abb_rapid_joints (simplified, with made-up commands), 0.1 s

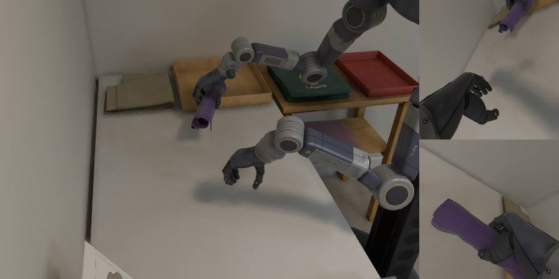R joints 58 36 -61 92 17 -74 26, 545 -333 113, 0 1 -100, 95 -31 0, 40, tips 17 14 125, 21 70 126, 4 68 125, -13 67 122, -28 65 109. L joints 20 26 -30 93 31 -82 -26, 514 102 121, 0 0 -100, -73 68 0, 45, tips 15 -17 125, 21 -77 125, 4 -77 125, -13 -77 122, -28 -80 109. Torso joints 622. Base. Camera 778 988 912, -15 -80 -58, -98 18 0
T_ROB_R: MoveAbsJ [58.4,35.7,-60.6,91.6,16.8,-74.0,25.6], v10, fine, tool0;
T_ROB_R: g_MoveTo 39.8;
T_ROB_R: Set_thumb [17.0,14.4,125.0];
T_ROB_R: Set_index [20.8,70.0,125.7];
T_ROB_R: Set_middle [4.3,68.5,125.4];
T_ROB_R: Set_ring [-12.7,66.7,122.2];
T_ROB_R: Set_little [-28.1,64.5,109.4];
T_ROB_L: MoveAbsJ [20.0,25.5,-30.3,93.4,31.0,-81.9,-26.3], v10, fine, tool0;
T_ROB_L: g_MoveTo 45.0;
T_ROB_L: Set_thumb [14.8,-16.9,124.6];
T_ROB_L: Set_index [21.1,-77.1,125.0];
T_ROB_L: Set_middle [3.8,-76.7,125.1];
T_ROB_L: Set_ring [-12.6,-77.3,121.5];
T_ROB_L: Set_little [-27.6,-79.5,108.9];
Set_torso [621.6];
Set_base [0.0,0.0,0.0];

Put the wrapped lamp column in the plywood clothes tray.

T_ROB_R: MoveAbsJ [63.6,36.7,-59.2,90.0,18.6,-73.7,22.9], v400, fine, tool0;
T_ROB_R: g_MoveTo 25.4;
T_ROB_R: Set_thumb [16.7,36.2,121.2];
T_ROB_R: Set_index [20.2,58.5,122.9];
T_ROB_R: Set_middle [4.6,62.0,123.5];
T_ROB_R: Set_ring [-12.7,63.5,121.7];
T_ROB_R: Set_little [-28.0,63.7,109.3];
T_ROB_L: g_MoveTo 44.4;
T_ROB_L: Set_thumb [14.9,-17.2,124.5];
T_ROB_L: Set_index [21.0,-77.2,125.0];
T_ROB_L: Set_middle [3.9,-76.7,125.0];
T_ROB_L: Set_ring [-12.6,-77.0,121.6];
T_ROB_L: Set_little [-27.5,-79.0,108.7];
